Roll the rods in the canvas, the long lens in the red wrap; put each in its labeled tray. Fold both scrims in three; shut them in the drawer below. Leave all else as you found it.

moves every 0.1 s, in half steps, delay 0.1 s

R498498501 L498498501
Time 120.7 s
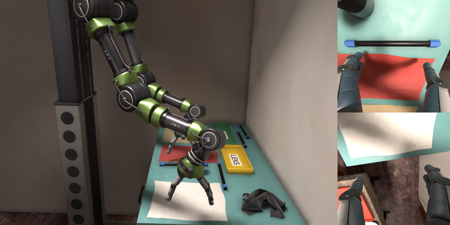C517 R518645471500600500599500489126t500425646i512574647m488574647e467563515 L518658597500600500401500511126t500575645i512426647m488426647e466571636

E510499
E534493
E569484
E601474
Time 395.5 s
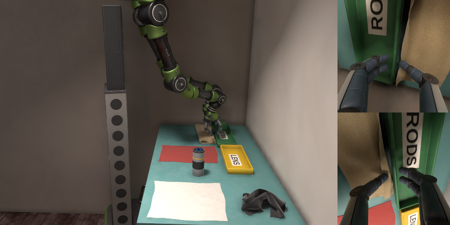C517 R574662679524597498597476494020t500481645i512518646m488518646e509573635 L577662726525597498403525506021t500520645i512482646m488482646e500570725

R493478486502500505500 L492478488500500504500t500493498i500506498m500506498
R488482478501500507500 L486484481501500509500t500503502i500497501m500497501
R486488470501500509500 L481490473501500509500i500497501m500497501
R485490463501500509500 L481492468502500512500
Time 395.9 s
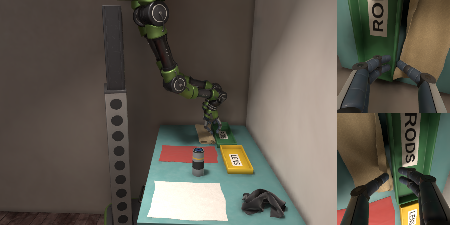C517 R573659677522598499597478494020t500481645i512518647m488518647e507574633 L576659724522598499403522506014t500516644i512485646m488485646e500570725

R486496462501500509500 L482498466500500511500
R486500466501500509500 L485502468501500509500
R490504472501500509500 L489506474501500507500
R492504482 L492506482500500504500
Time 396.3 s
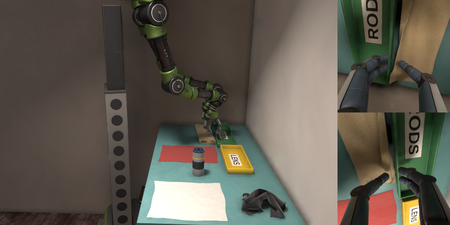C517 R570658671516599499598484494020t500481645i512518647m488518647e506575630 L573659718516599499401516506020t500519645i512482646m488482647e501570723

R496504490 L496504490500500504500
L498502495499500502500
hold
R498498499
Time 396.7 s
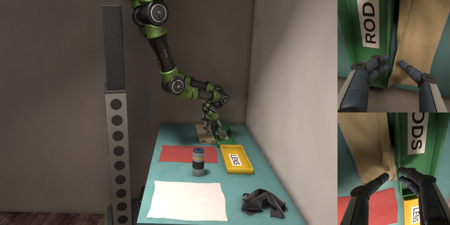C517 R570659669514599500599486494020t500481645i512518647m488518647e506575630 L573660717514599500401514506020t500519645i512482646m488482647e502569722

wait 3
R498498495 L498498495t500497500i500503500m500503500
R497496492 L496498488t500494498i500504499m500504499
R495494485 L495498476t500498500i500503500m500502500
R494494478 L492500468t500494498i500505499m500505499
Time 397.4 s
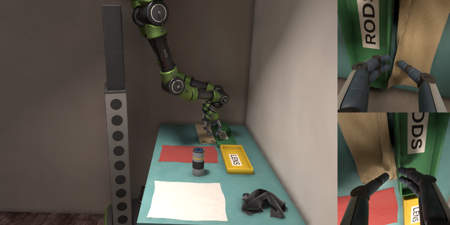C517 R570659668514599499599486494020t500481645i512518647m488518647e505575629 L573660715514599499401514506014t500515645i512485646m488485646e502569722

R494492474 L492500468t500502500i500499500m500499500
R494492474 L495502472t500501501i500499501m500500501
R496490474 L495508481i500498501
R496492474499500497500 L496514488t500501501
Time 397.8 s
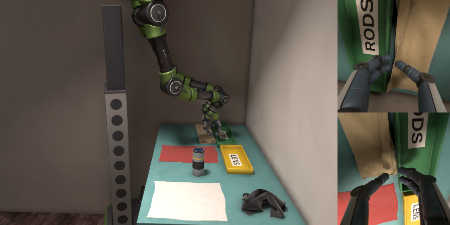C517 R569657664514599500599486494020t500481645i512518647m488518647e503576627 L572660710514599500401514506013t500516645i512485647m488485647e502569720

R496494479 L498518495
R495494485 L497516497
L496510498
hold
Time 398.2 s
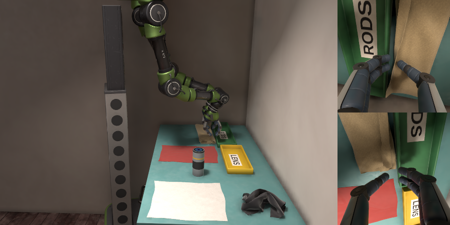C517 R569657661515599499599485494020t500481645i512518647m488518647e501577626 L572663709514599500401514506013t500516646i512485647m488486647e504568719

L498504499m500499500
Lm500498500
hold
hold
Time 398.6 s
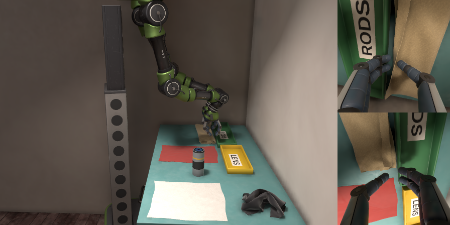C517 R569656661515599499599485494020t500481645i512518647m488518647e501577626 L572664709514599499401514506013t500516646i512486646m488486647e504568719

hold
R498498499 Lt500495500i500505500m500504500
Lm500505500
L497500501t500495500i500505500
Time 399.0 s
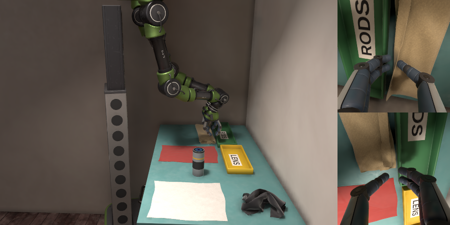C517 R569656661515599499599485494020t500481645i512518647m488518647e501577626 L572664709514599499401514506008t500513646i512488647m488488647e504568719

Lt500495500i500505500m500505500
Lt500495500i500505500m500505500
Lt500495500i500505500m500505500
Lt500495500i500505500m500505500
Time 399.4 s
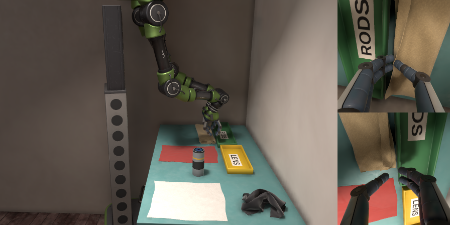C517 R569656661515599499599485494020t500481645i512518647m488518647e501577626 L572664709514599499401514506000t500507646i512494647m488493647e504568719

Lt500494500i500506500m500505500
Lm500506499
Lt500490496i500508497m500508497
Lt500481490i500516492m500515493
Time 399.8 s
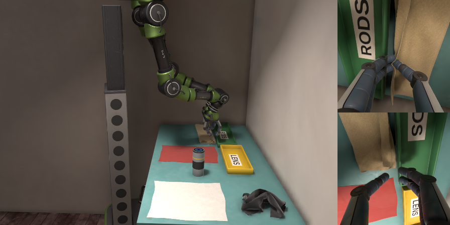C517 R569656661515599499599485494020t500481645i512518647m488518647e501577626 L572664709514599499401514506000t500506647i512495648m488495648e504568719

Lt500473484i500522488m500521489
Lt500474484m500521489
hold
hold
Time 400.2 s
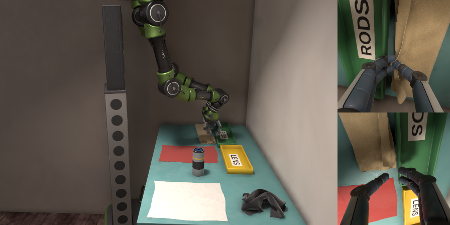C517 R569656661515599499599485494020t500481645i512518647m488518647e501577626 L572664709514599499401514506000t500504646i512496648m488496647e504568719

hold
hold
hold
hold
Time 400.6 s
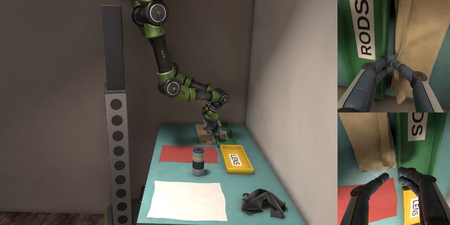C517 R569656661515599499599485494020t500481645i512518647m488518647e501577626 L572664709514599499401514506000t500504646i512496648m488496647e504568719

hold
hold
hold
L500498500
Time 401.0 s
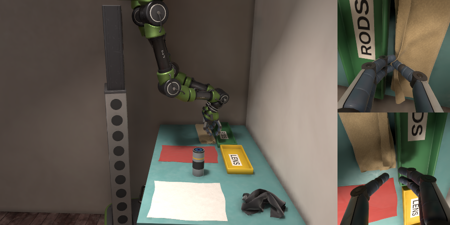C517 R569656661515599499599485494020t500481645i512518647m488518647e501577626 L572664709514599499401514506000t500504646i512496648m488496647e504568719

L503496499
L507494499
L512492498
L514492497499500502500
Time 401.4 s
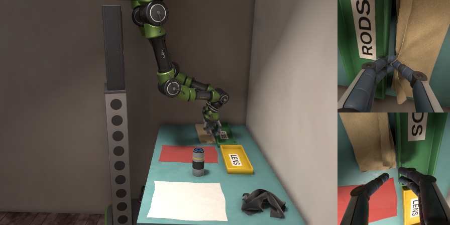C517 R569656661515599499599485494020t500481645i512518647m488518647e501577626 L573663709514599499401514506000t500504646i512496648m488496647e506567719

L516492498
L515494500
L517494501499500502500
L518496499
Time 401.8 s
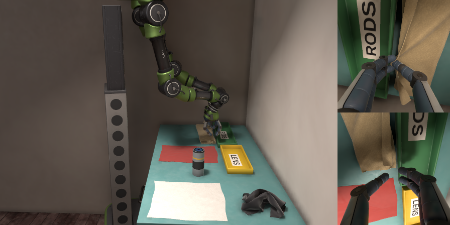C517 R569656661515599499599485494020t500481645i512518647m488518647e501577626 L576663709513599499401513506000t500504646i512496648m488496647e510565719

L518498499499500502500
L518500499
L516498498501500503500
L518498499
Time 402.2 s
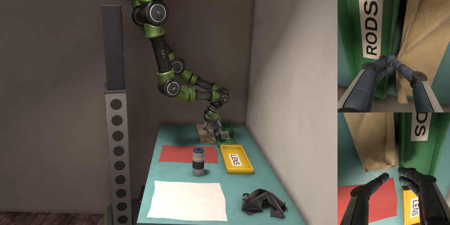C517 R569656661515599499599484494020t500481645i512518647m488518647e501577626 L579663709512599499401512506000t500504646i512496648m488496647e517560718

L515498500
L513498499
L509498499499500502500
Le541458495
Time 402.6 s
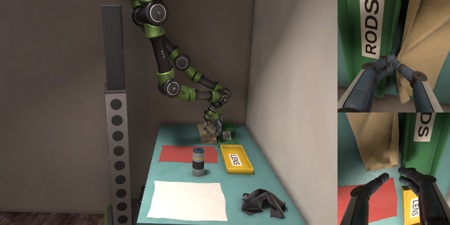C517 R569656661515599499599485494020t500481645i512518647m488518647e501577626 L582663708511599499401511506000t500504646i512496648m488496647e525553717

Le525474497
Le502496501
Le500496500
Le500496500
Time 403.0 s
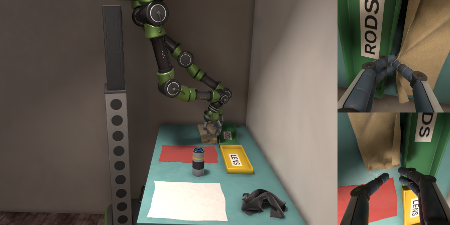C517 R569656661515599499599485494020t500481645i512518647m488518647e501577626 L582663708510599499401510506000t500504646i512496648m488496647e528550717

Le500496500
L496496500e500498500
Le500498500
Le500498500
Rt500495500i500504500m500504500 Lt500476485m500519489
R500496500t500487500i500513500m500512500 L497496501500500496500t500488491i500509494m500508494
R502494501499500497500t500485500i500515500m500514500 L497494501500500494500t500511498i500489499m500489499
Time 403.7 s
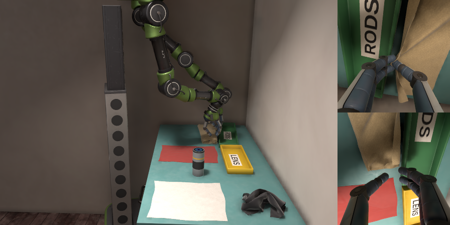C517 R569656661515599499599485494029t500476645i512522647m488522647e501577626 L583663708510599499401511506000t500505646i512496647m488496647e527551717

R502492501500500496500i500511500 L495494502499500491500t500527500i500473500m500474500
R502492501500500494500t500495500 L497492501499500491500t500528501i500475500
R502492501500500494500 L497494501499500491500t500522501i500478500m500478500
R504492502500500494500 L500494500500500489500t500509500i500490500m500489500
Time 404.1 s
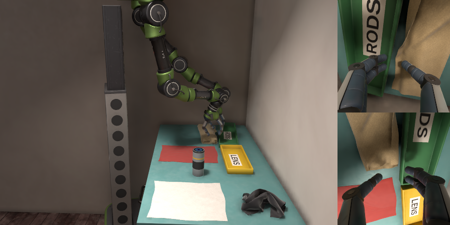C517 R569655661518598499598482494050t500466645i512532647m488533647e500577625 L583662708515599499401515506042t500531646i512472647m488472647e518559718

R504492502500500496500 L499496502500500489500i500495500m500495500
R504492500500500496500 L500496500500500489500
R504492500499500493500 L500496500499500491500
R503492499 L500496500499500491500
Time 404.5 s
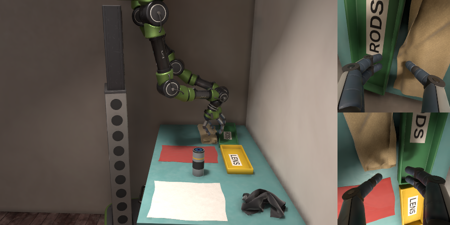C517 R571654661521598499598479494050t500466645i512533647m488533647e499577625 L583661709521598499402521506050t500534646i512467647m488467647e512563718

R502492501499500493500 L502496501499500491500
R502492501 L502496501499500491500
R502492501500500494500 L503498499499500491500
R504492502 L504498500499500491500
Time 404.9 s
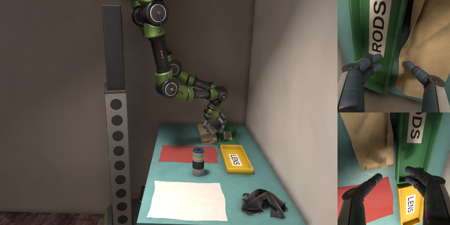C517 R571653661524597498597476494050t500466645i512533647m488533647e498577625 L584661709526597498404526506050t500534646i512467647m488467647e509565719

R502492501500500494500 L506500500500500489500
R504492502 L507500503499500491500
R500494500500500496500 L506500502500500494500
hold
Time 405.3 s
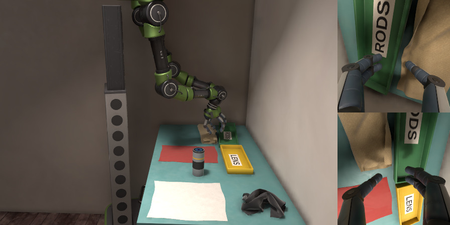C517 R572652661527596499596473494050t500466645i512533647m488533647e497578624 L585661709530595498405530506050t500534646i512467647m488467647e507567719

hold
R500498500
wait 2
R500498504 L498500506
R502498512 L497500512
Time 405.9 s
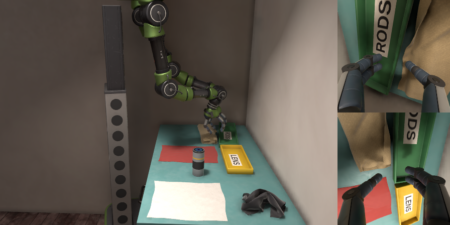C517 R572652661527596499596473494050t500466645i512533647m488533647e497578624 L586661709531595498405531506050t500534646i512467647m488467647e507567719

R505498524499500497500 L496502524503500499500
R508498532 L497502533
R510498539499500497500 L496502540504500500500
R512498540499500497500 L494500541504500500500
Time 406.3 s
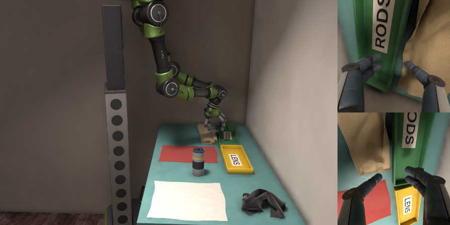C517 R574652666528596498596471494050t500466645i512533647m488533647e499577626 L586662714531595500405531506050t500534646i512467647m488467647e507567721

R511498541500500496500 L492500540504500500500
R509500541 L492500540505500498500
R509500541 L493498538505500498500
R510500539501500498500 L493498538505500498500
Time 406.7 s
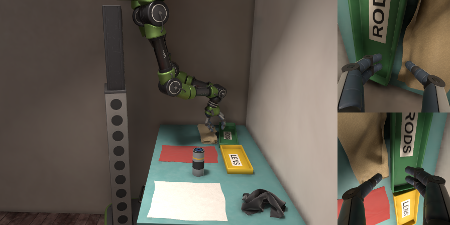C517 R576652673530595498595470494050t500466645i512533647m488533647e503576630 L585662721532595502405531507050t500534646i512467647m488467647e505568723

R510500539 L492498540506500500500
R511500541 L492500540506500500500
R511502541 L492498540506498500500
R509504541 L494498541
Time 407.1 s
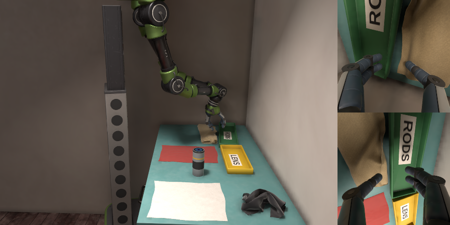C517 R578652680531595498595469494050t500466645i512533647m488533647e507574634 L584662727532595505405531508050t500534646i512467647m488467647e503569725

R508506538 L494498541504500500500
R510506539 L495498539504500500500
R507508540 L495500539504500500500
R508508538 L497498538504500500500
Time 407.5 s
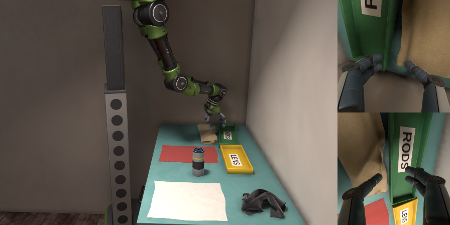C517 R580653686531595498595469494050t500466645i512533647m488533647e511572638 L583662734532595507405531509050t500534646i512467647m488467647e503569727

R507508531 L498498532504500500500
R505504524 L499498523
R501502513 L499498513503500499500
L498498506
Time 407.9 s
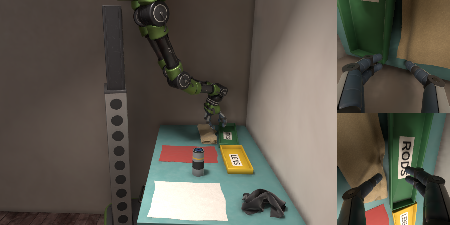C517 R581655691531595498595469494050t500466645i512533647m488533647e514570642 L583662739532594509405531509050t500534646i512467647m488467647e503569728

hold
hold
hold
R499502502 L498496499
R498506504 L498492499
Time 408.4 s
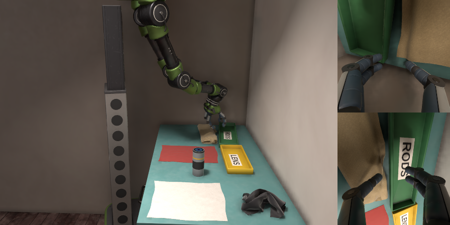C517 R581655691531595498595469494050t500466645i512533647m488533647e515570642 L583662739532594509405531509050t500534646i512467647m488467647e502569728

R499514508 L498488499
R498520510 L496484498501500503500
R499526508 L494482498
R500528504 L494482500
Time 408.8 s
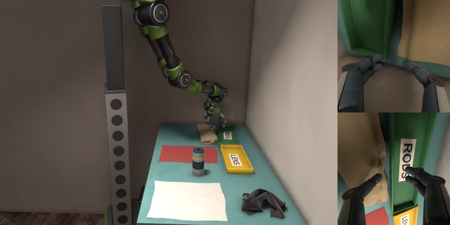C517 R581658693531595498595469494050t500466645i512533647m488533647e516568644 L583660739531594510405530509050t500534646i512467647m488467647e502570728

R503524499 L494486500499500502500
R505518493 L492490499498500504500
R506512481 L487494499
R506506470 L485494500500500504500
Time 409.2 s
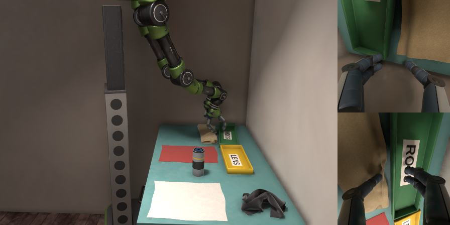C517 R582662693531595498595469494050t500466645i512533647m488533647e519567645 L582658739530595509405529509050t500534646i512467647m488467647e501570728

R506502466 L483496499498498504500
R502500464 L483496499498498506500
R501500466 L484496498
R499500467 L484496498498500504500
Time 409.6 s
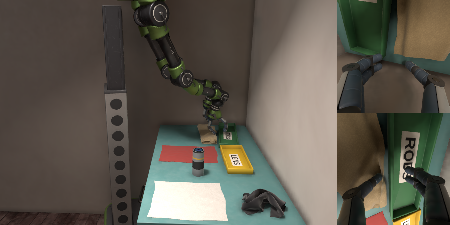C517 R583662687531595498595469494050t500466645i512533647m488533647e517569642 L579658739527596509404527508050t500534646i512467647m488467647e499571728

R499500467 L485498494497500503500
R497498466 L486500492497500503500
R499498467 L488500488497500503500
R496498468 L488500486497500503500
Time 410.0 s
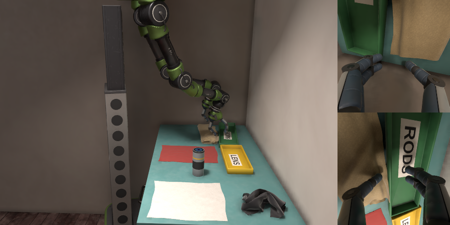C517 R583663682531595498595469494050t500466645i512533647m488533647e515570638 L577658739525596507403525508050t500534646i512467647m488467647e498571728

R496498468 L489500485497500503500
R494498467 L489502485497500503500
R494498467 L489502485497500503500
R493498469 L491502485497500503500
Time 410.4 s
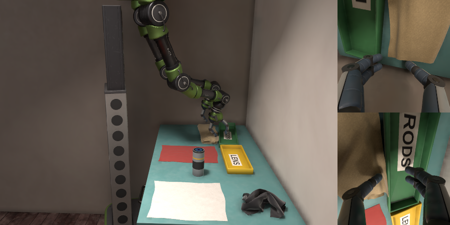C517 R583663676531595498595469494050t500466645i512533647m488533647e512572635 L576658736524597505403523507050t500534646i512467647m488467647e498571727

R493498469 L491500485497500503500
R494498467 L493500486496500500500
R494498467 L494500484496500500500
R494500467 L494502484496500500500
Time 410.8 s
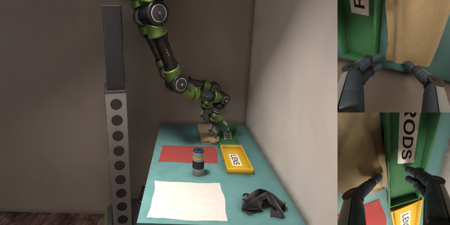C517 R582662671531595498595469494050t500466645i512533647m488533647e510574632 L574659734523597503403522507050t500534646i512467647m488467647e497572727

R494502467 L494502484495500502500
R494502467 L494502484
R493502469 L495500485497500503500
R493502469 L495500485497500501500
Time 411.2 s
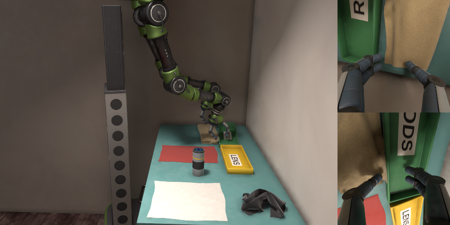C517 R581663666531595498595469494050t500466645i512533647m488533647e507575630 L574659731522598501403522506050t500534646i512467647m488467647e497572727

R496502474 L496500488497500501500
R497500481 L495502491
L498500495497500501500
hold
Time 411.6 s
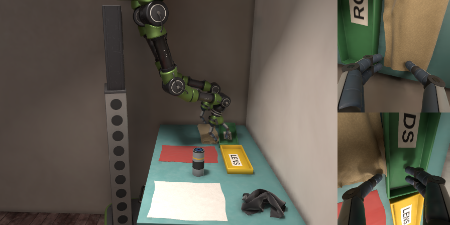C517 R581663662531595498595469494050t500466645i512533647m488533647e506575628 L573660729521598499402521506050t500534646i512467647m488467647e497572726

hold
hold
R496492498 L500498500
R496484500502500501500 L502496501501500498500
